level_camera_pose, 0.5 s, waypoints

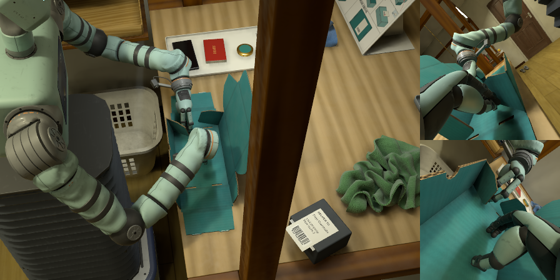R -30 1267 927, 9 100 1, -1 -1 100, 48, tips 13 9 104, 18 70 106, 3 70 105. L -92 1252 1011, 4 87 -50, -31 48 82, 0, tips 8 -39 104, 18 -39 104, 2 -46 106. Base. Camera 2082, -1 79 61, 100 1 0
R493817482509600501499499600048t500500500i500500500m500500500 L477813503504587450469548582000t500500500i500500500m500500500 B500500500

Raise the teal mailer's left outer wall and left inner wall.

R492816477513599501501498600048t499501500i501503500 L475812520521586454481550585000i500501499m501502499
